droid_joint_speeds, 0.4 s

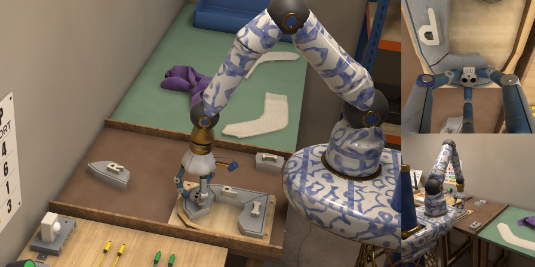R joints -16 39 -2 117 3 23 -48, 453 104 48, 1 0 -100, 50 87 1, 39, tips 0 -27 146, 26 15 146, -22 12 147. Torso joints 579. Base. Camera 254 1440 1083, 13 -84 -53, -98 -20 9

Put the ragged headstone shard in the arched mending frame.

[0.00, -0.08, 0.00, 0.01, -0.01, 0.07, 0.01, 0.65, 0.000, -0.009, 0.000, 0.010, 0.007, 0.000, -0.014, 0.007, 0.000, 0.000, 0.000, 0.000, 0.000]
